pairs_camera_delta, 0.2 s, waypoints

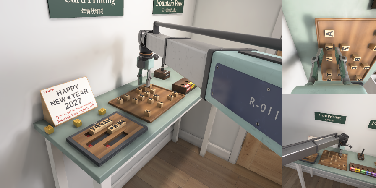R 16 -58 985, -5 89 45, 82 29 -49, 36. Base. Camera 434, 5 -89 -44

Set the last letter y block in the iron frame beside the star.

position x=-1 y=+12 z=+5 | base forward=+0 left=+0 turn_left=+0.0
